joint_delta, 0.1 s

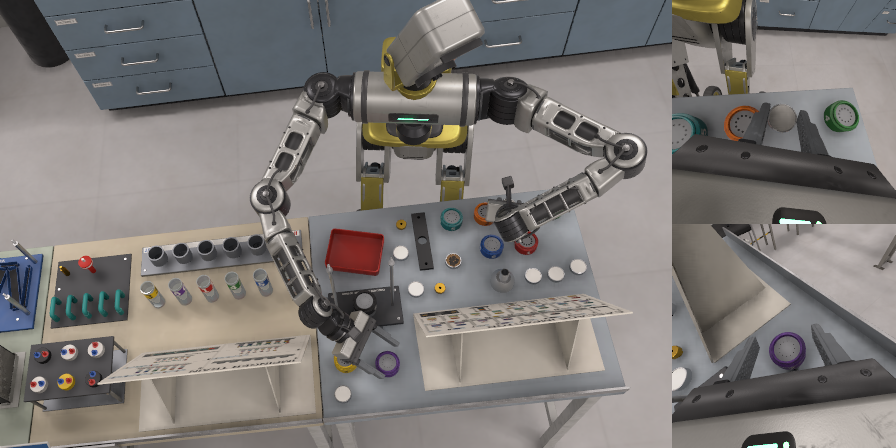R joints 78 24 -89 55 -50 44 -62, 634 -35 58, 28 76 -58, 94 -34 0, 74. L joints 101 60 -119 124 121 -98 54, 206 252 64, -70 9 -71, 12 99 0, 38. Torso joints 309. Base. Camera 1126 25 1625, -47 -12 -88, -10 99 -8

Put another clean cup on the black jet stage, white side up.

R500500500500500500500500 L498379529491503470457463 B500500500
